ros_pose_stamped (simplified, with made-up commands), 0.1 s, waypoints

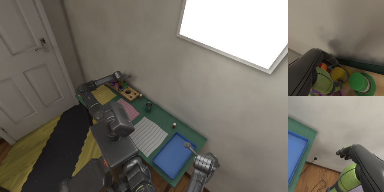R 337 -370 255, 0 0 -100, 100 0 0, 96, tips 15 -12 123, 21 106 124, 4 106 125, -13 107 122, -28 104 102. L 383 628 58, 3 12 -99, -50 -86 -12, 25, tips 14 -26 124, 23 -67 125, 6 -64 125, -10 -43 56, -22 -42 51. Base. Camera -120 -431 1076, 42 55 -72, 83 -56 5
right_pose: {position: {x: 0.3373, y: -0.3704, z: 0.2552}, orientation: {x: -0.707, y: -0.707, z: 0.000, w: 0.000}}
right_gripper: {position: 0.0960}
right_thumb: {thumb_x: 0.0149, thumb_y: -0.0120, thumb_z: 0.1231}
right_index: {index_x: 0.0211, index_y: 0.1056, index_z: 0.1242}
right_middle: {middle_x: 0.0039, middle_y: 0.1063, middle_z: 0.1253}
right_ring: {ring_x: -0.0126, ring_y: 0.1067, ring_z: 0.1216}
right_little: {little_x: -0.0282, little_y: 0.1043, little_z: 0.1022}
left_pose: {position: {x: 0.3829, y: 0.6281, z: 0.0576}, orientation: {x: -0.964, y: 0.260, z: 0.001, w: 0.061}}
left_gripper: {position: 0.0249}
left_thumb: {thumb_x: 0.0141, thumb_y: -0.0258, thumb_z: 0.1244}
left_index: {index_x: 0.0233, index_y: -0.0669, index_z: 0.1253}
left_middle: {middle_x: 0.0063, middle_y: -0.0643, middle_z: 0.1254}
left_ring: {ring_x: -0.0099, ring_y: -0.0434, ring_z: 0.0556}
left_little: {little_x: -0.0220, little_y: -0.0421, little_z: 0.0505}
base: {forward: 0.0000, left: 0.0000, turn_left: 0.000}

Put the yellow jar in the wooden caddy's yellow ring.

right_pose: {position: {x: 0.3373, y: -0.3703, z: 0.2552}, orientation: {x: -0.707, y: -0.707, z: 0.000, w: 0.001}}
left_pose: {position: {x: 0.3833, y: 0.6277, z: 0.0574}, orientation: {x: -0.964, y: 0.260, z: 0.001, w: 0.061}}
left_gripper: {position: 0.0100}
left_thumb: {thumb_x: 0.0153, thumb_y: -0.0332, thumb_z: 0.1224}
left_index: {index_x: 0.0228, index_y: -0.0624, index_z: 0.1237}
left_middle: {middle_x: 0.0062, middle_y: -0.0619, middle_z: 0.1241}
left_ring: {ring_x: -0.0100, ring_y: -0.0428, ring_z: 0.0559}
left_little: {little_x: -0.0217, little_y: -0.0421, little_z: 0.0505}
base: {forward: 0.0000, left: -0.0002, turn_left: 0.000}
